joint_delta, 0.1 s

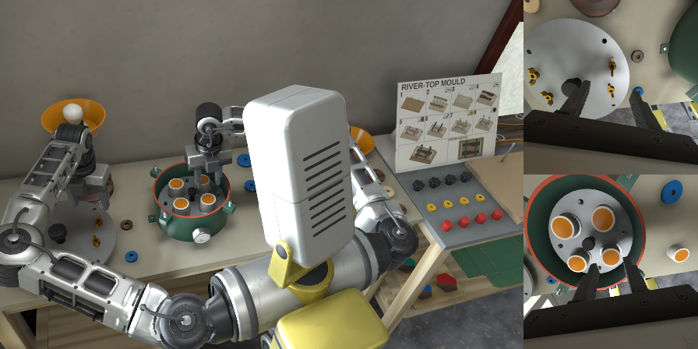R joints 100 8 -90 78 -81 95 -104, 459 16 931, 0 -1 -100, -11 -99 1, 40. L joints 111 51 -108 85 103 -90 3, 497 308 924, 0 0 -100, -48 -88 0, 64. Torso joints 310. Base. Camera -272 316 1769, 60 -38 -71, -44 -89 11

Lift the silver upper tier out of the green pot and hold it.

R483431489383482483467500 L512450500514522504561500 T499 B500500500
